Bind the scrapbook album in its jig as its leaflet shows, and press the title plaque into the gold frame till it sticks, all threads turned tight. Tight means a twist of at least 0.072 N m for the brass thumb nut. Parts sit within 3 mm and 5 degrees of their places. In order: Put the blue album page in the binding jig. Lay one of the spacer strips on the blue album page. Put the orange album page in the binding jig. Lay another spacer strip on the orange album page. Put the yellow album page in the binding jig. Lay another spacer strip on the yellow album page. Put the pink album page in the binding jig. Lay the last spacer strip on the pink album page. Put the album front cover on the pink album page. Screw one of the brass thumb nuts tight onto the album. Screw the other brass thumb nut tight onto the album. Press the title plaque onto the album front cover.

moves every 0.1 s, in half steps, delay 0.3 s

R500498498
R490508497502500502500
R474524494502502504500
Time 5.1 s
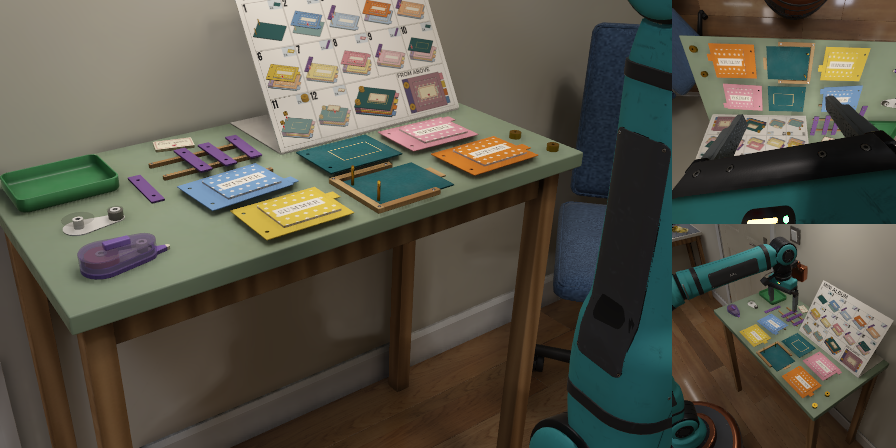C528 R524557548500600500433500426110

R451548489506504506500
R431568486508506508500
R417580485511506509500
R411586483511508511500
R409588483511508511500
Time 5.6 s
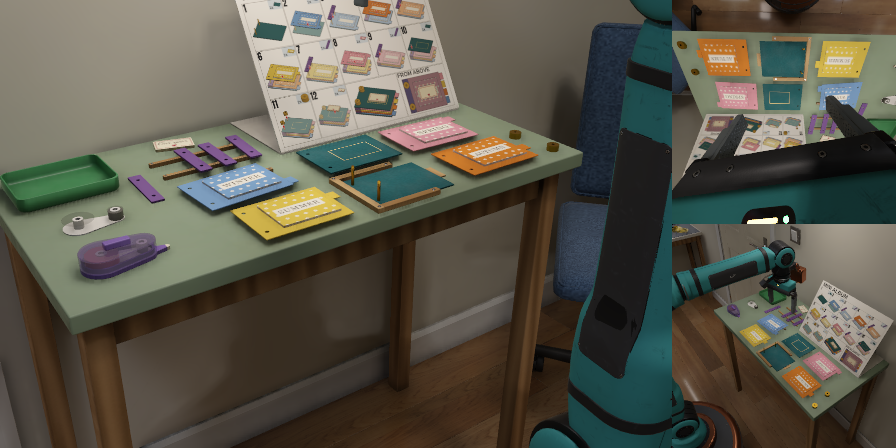C528 R516564547497600503432500427110

R411588483511508513500
R411588485511506513500
R409588485511506511500
R409588485511506511500
R409588485513508511500
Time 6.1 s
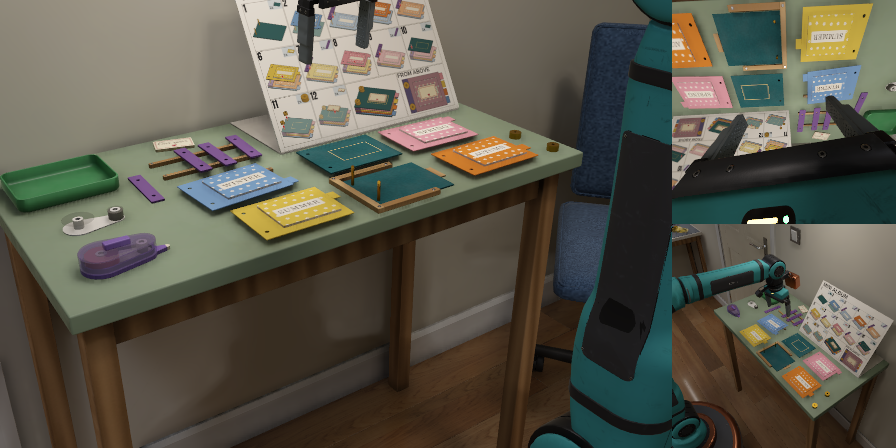C528 R496585544490599511428500431110

R411588485513508511500
R409588483513508511500
R411586485511506511500
R417586487511506511500
R433578490509504510500
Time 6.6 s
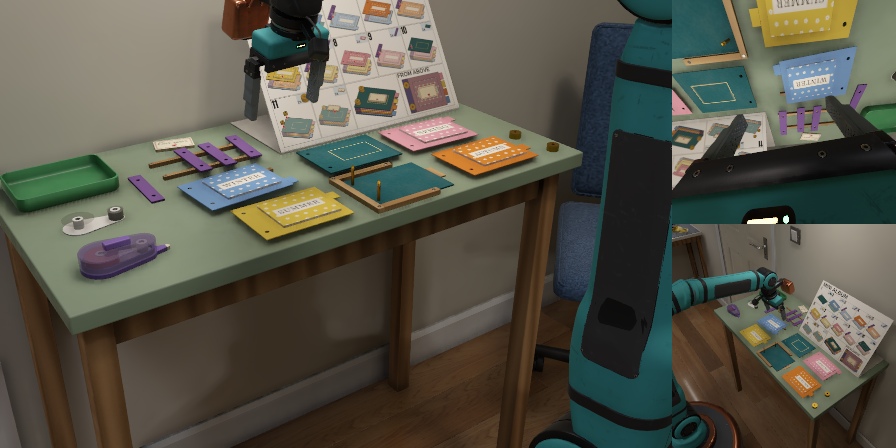C528 R475605541483596521424501436110

R455564493506504506500
R478544495
hold
hold
R502498498500500502500
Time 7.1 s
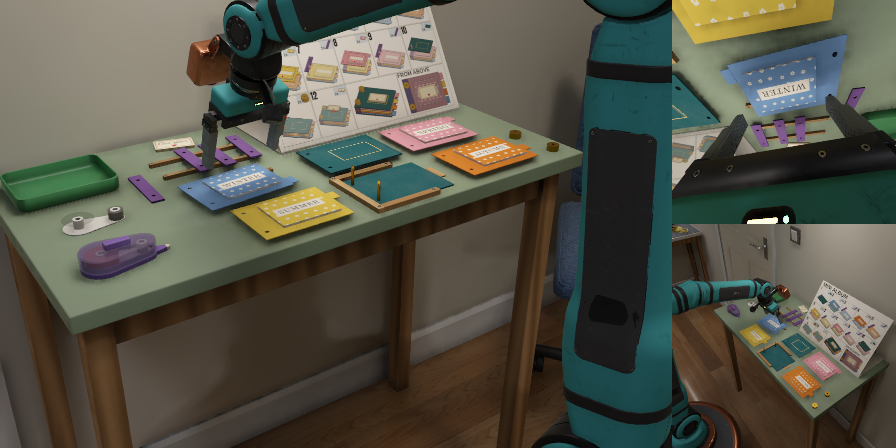C528 R462622539479594527421500438110

hold
hold
R502508500
R502522500
R502532500
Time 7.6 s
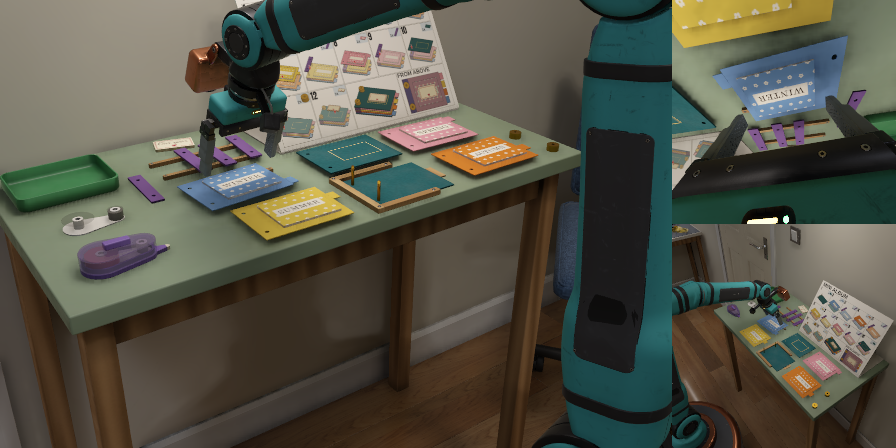C528 R461623539479594527421500438110

R500534500
R502526500
R502514498
R502504498
hold
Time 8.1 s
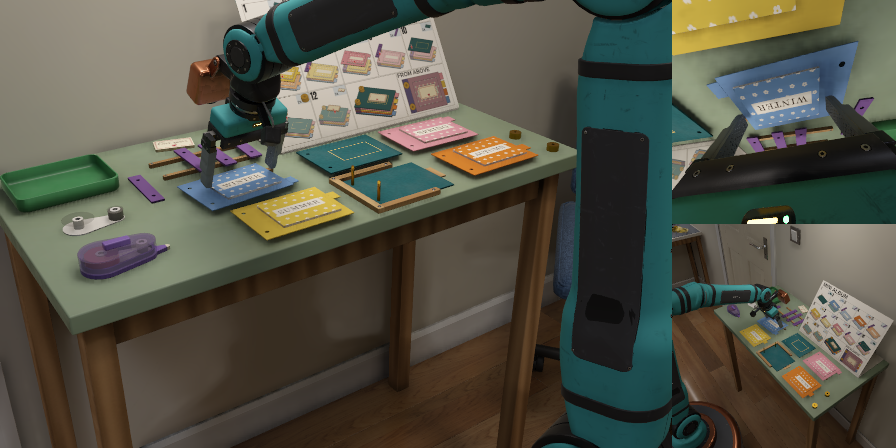C528 R461629539479594527421500438110

hold
hold
hold
R502496498
R502494498
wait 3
R502500500
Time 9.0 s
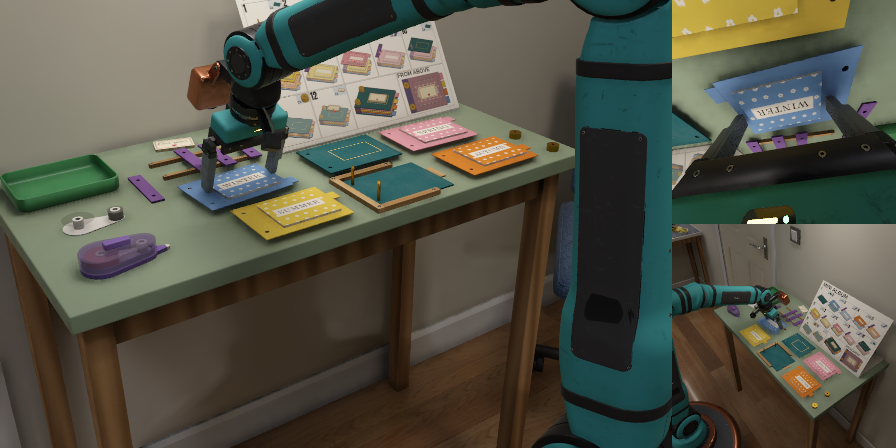C528 R462630539479594527421500438110

R502500500500500500478
hold
hold
hold
R502494498
R502476498
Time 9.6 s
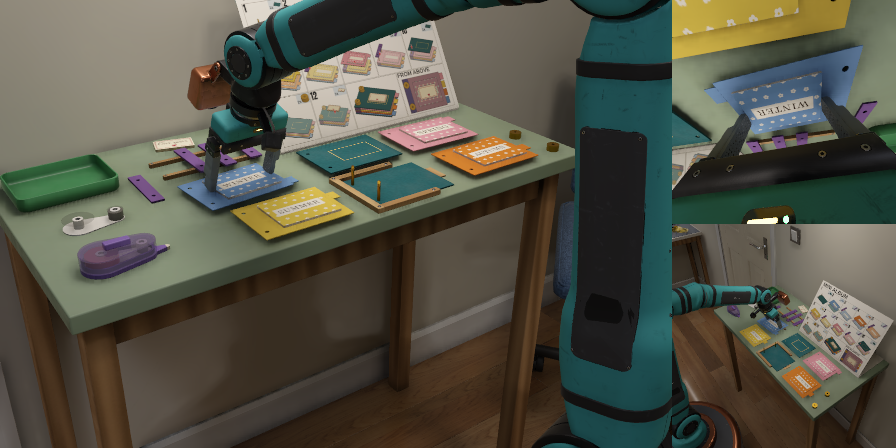C528 R462630539479594527421500438099

R504454498
R520434499
R542430501
R574448506500502500500
R603474506500504500500
R621494509
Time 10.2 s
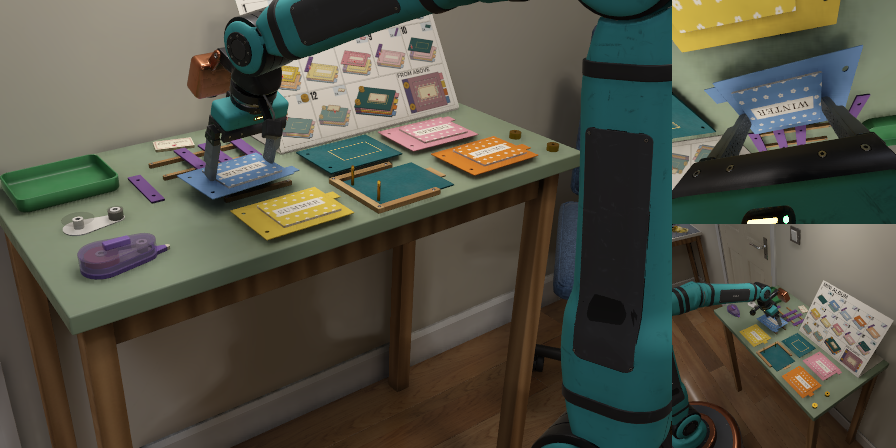C528 R464622539479594527421500438099

R627498508502504500500
R629500508502506500500
R629500508
R629502506500506498500
R627500508
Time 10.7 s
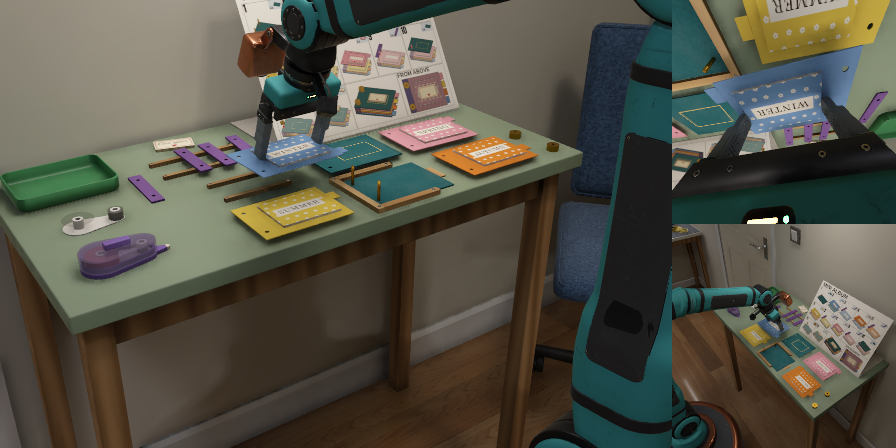C528 R487617541479594528420499440099

R625502507500506498500
R619504507
R594512504500504498500
R564522504
R532518502
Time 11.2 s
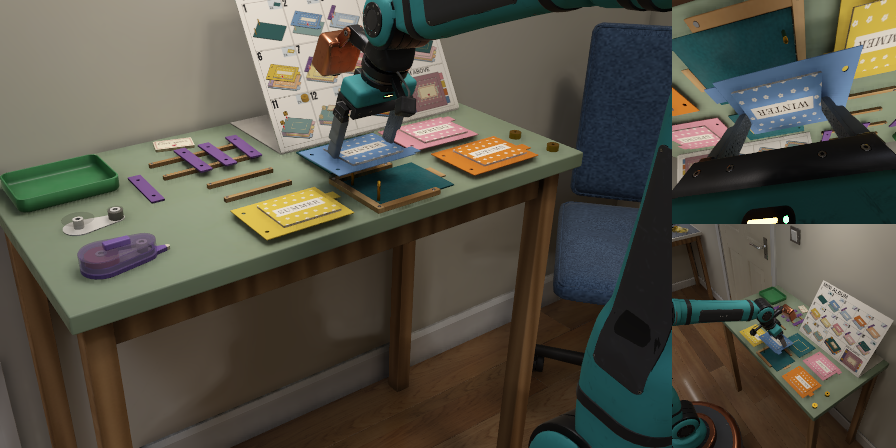C528 R516618543479594528418499443099

hold
hold
R502498498
hold
hold
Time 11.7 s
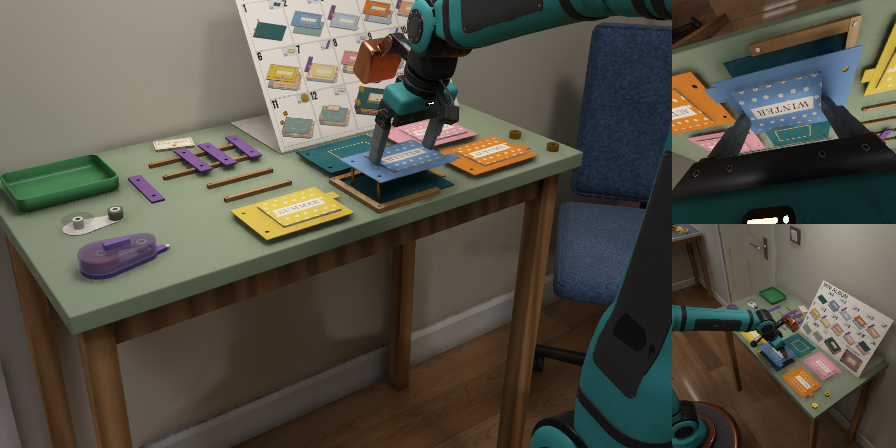C528 R527621543481594528417500444099

R500504498
R500508496500502500500
R498510496
R498506496
R500504498
R504502498
R504502500
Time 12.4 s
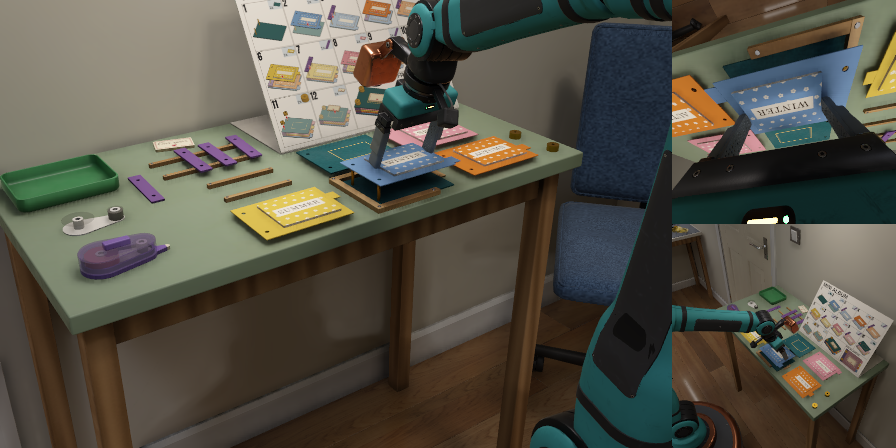C528 R527623543481594528416500445099

R502502502
R500502502
R500502498
R500504496
R502508498
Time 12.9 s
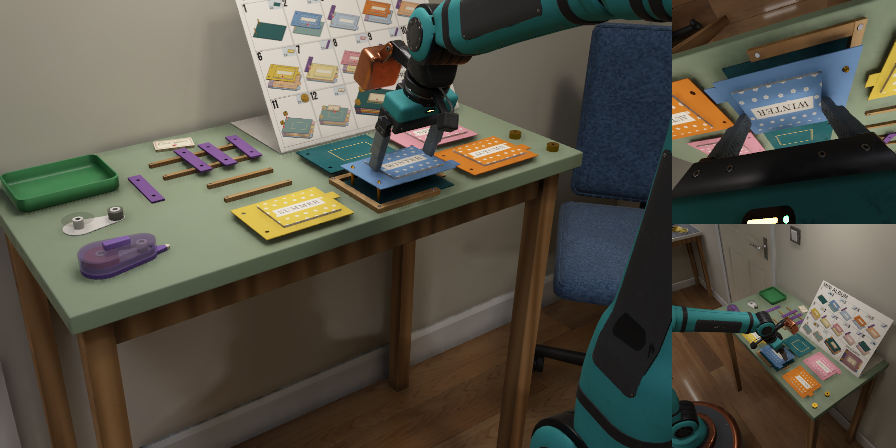C528 R527624543481594528416500445099

R502510500
R502512500
R502512498
R502512498
R500512498
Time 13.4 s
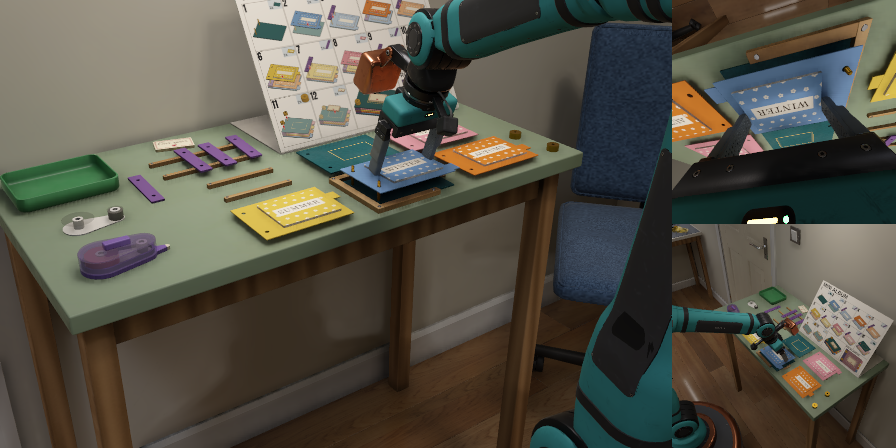C528 R527626543481594528416500445099

R500510500
R500508498
R502504496
R502504496
R502506498
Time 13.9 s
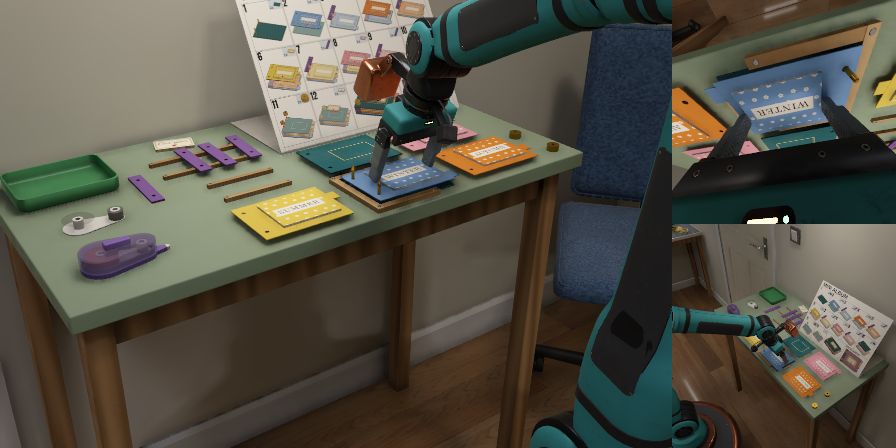C528 R527629543481594528416500445099

R500506500
hold
hold
hold
R502498498500500500510
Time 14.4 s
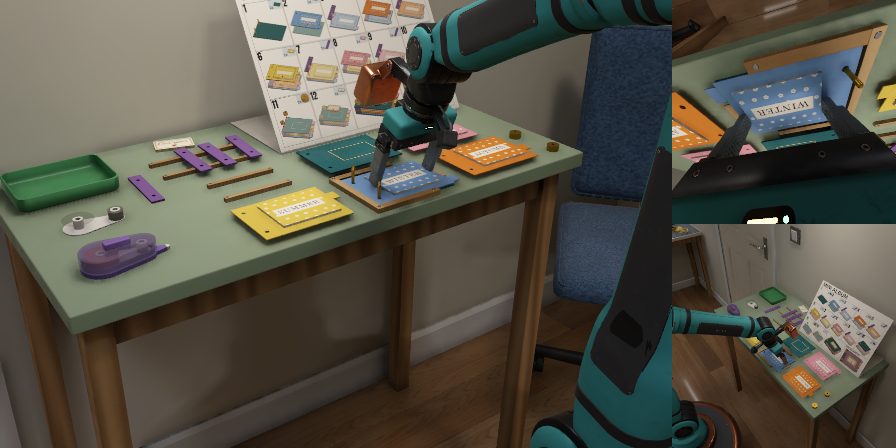C528 R527631543481594528416500445099

R502498498500500500507
hold
hold
R500494498
R500474498
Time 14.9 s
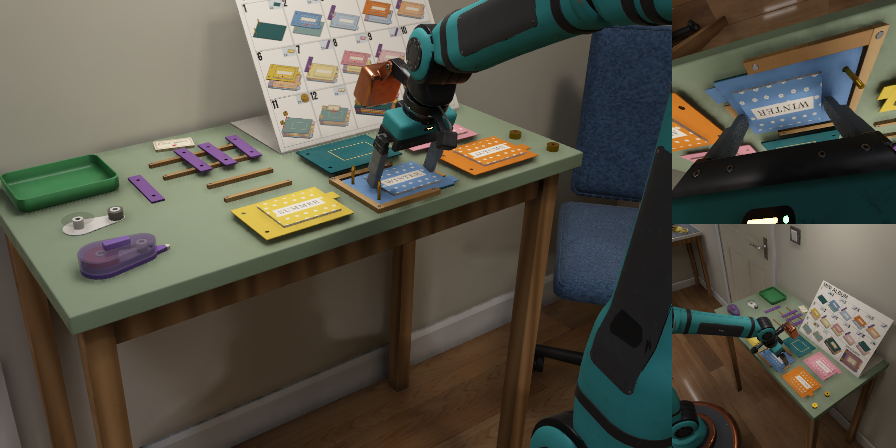C528 R527631543481594528416500445106

R496452500
R484432505
R463428512502500500460
R431444522502500500460
R404466530500500500460
R386482537500500502460
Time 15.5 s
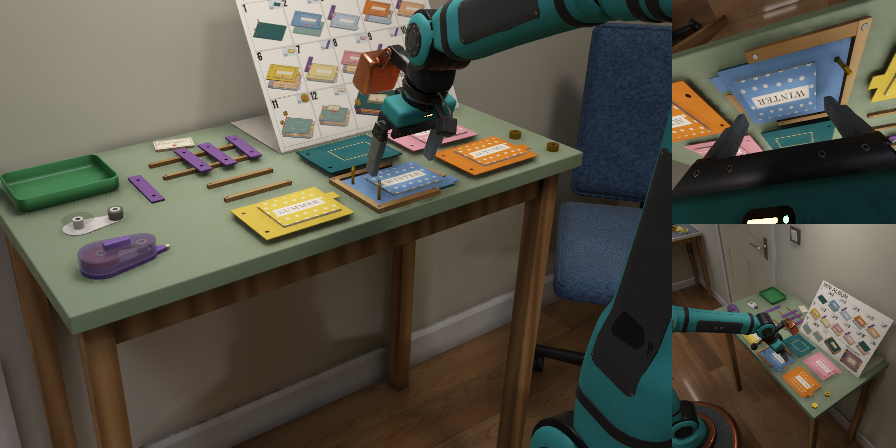C528 R525623544481594528416500445106

R382486537502500502472
R382488537
R380488537
R380488537
R380488537502498502500
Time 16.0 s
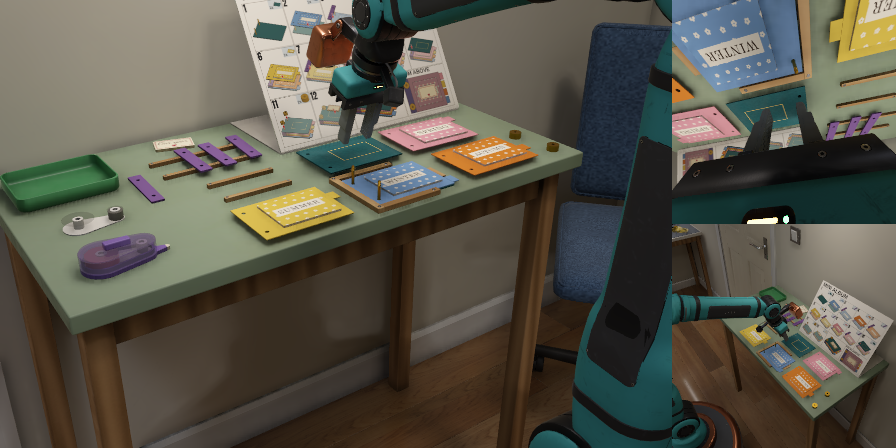C528 R503616552481594529416500445034

R382488537
R382490537
R382494537
R384500537502500504500
R390518535
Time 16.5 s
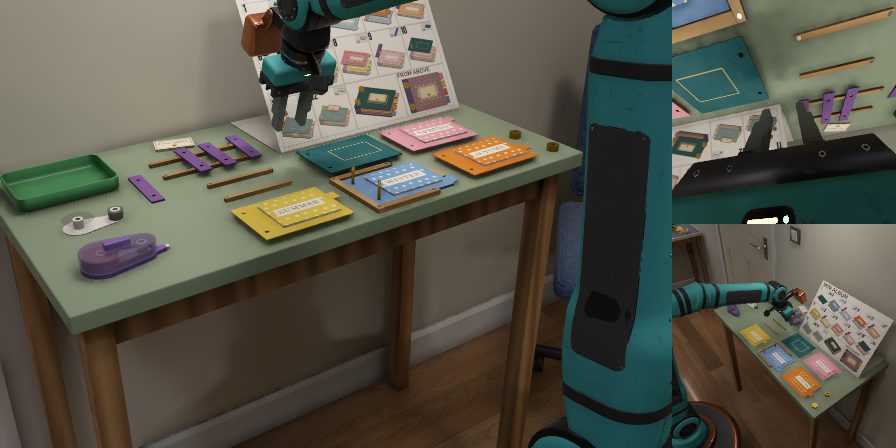C528 R475614561481593530417501445034

R404534530
R433546522
R465544510
R488528503
hold
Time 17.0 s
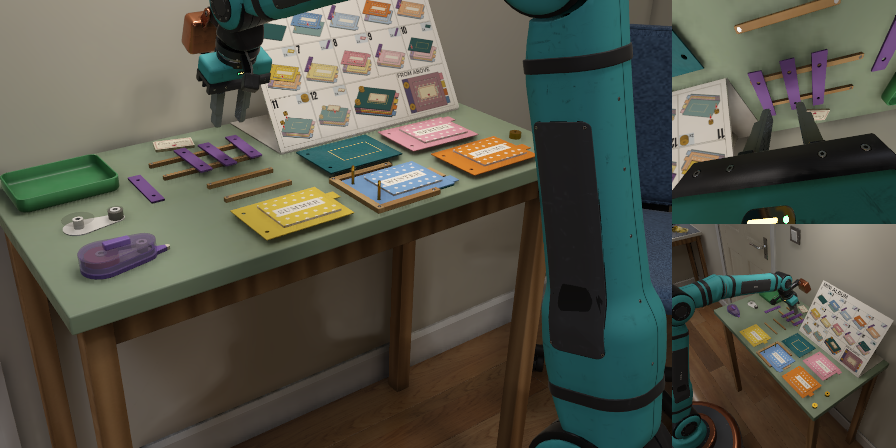C528 R451618569480593531417500445034

hold
hold
R502500498
R502512498
R500526500
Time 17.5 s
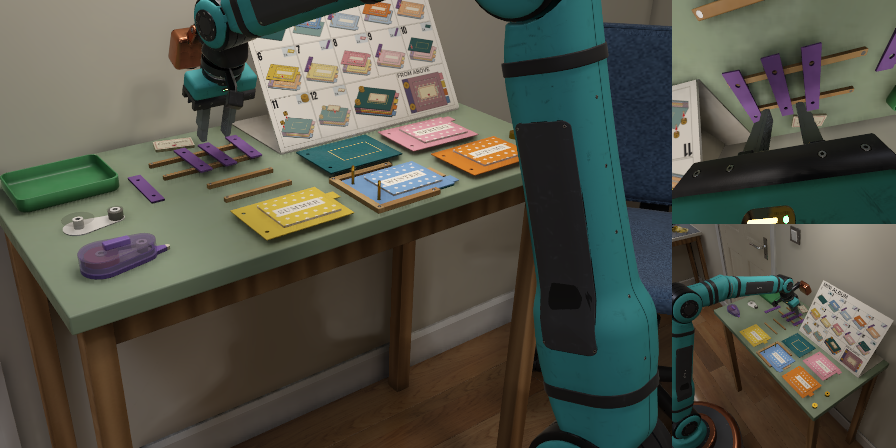C528 R448623570480593531417500445034

R500534500
R500532500
R502520498
R502508498500500500500
hold
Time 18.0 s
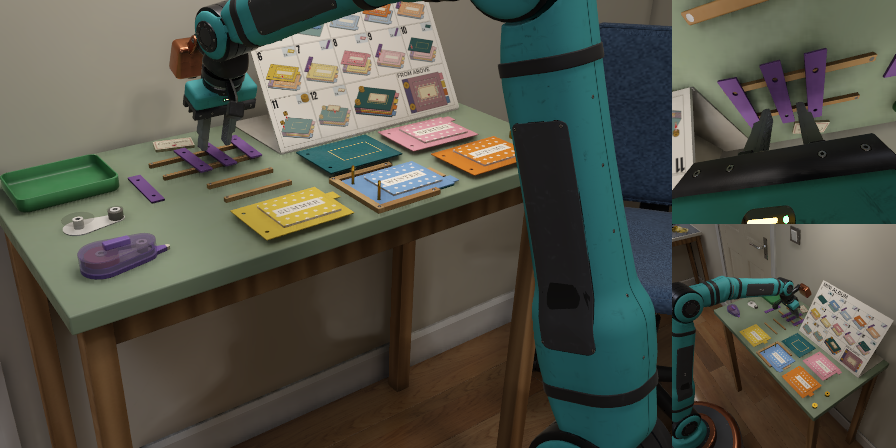C528 R448629570480593531417500445034

hold
hold
R502496498500500500476
hold
hold
hold
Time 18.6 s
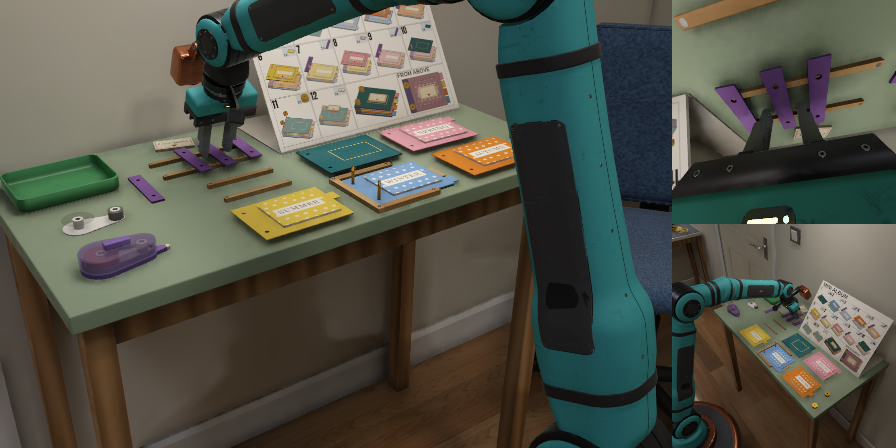C528 R448630570480593531417500445033

R500486500
R500466500
R508446494
R521430487
R546436473
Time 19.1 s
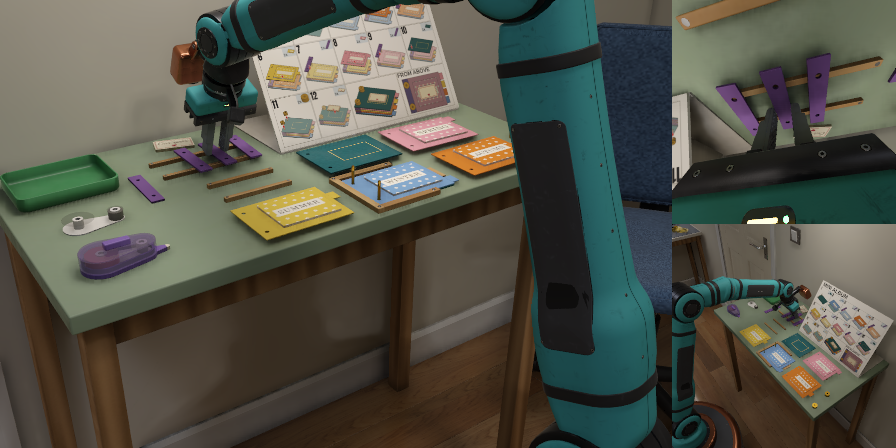C528 R448628570480593531417500445021

R574458458
R595482444
R603494440
R606500438
R606500438
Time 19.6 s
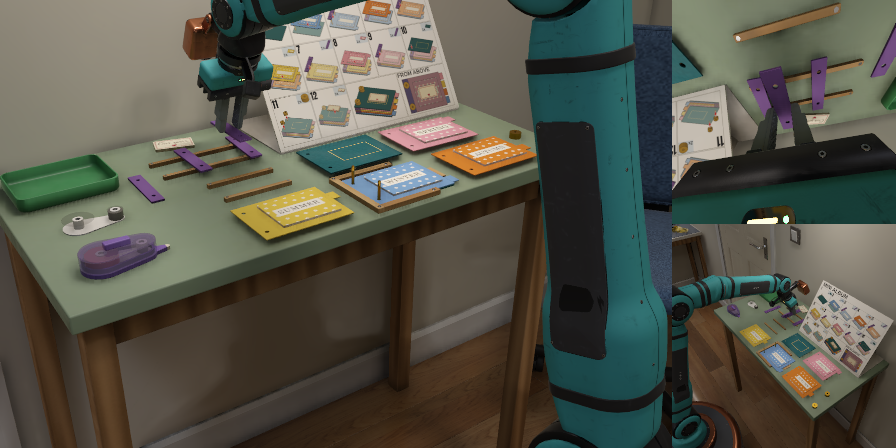C528 R459617563479593531417500445021

R606500438
R606500438
R606500438
R606500438
R606500438
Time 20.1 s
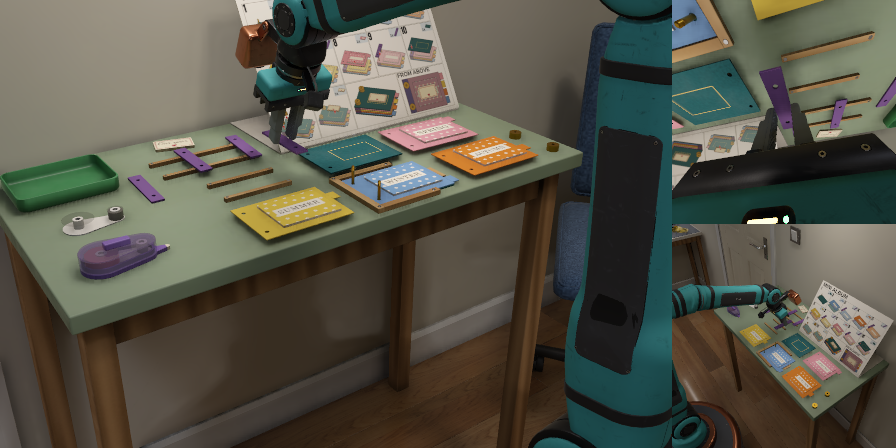C528 R483618549479593531417500445021

R605502440
R589508449
R564518462
R535520478
R515514491
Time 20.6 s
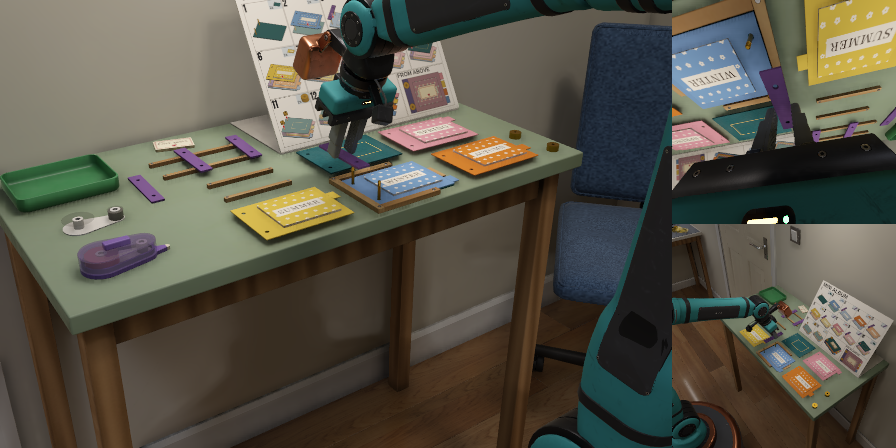C528 R506619536479593531417500445021

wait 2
R502498498
hold
R502500498
R502504498
R502508498
R500510496
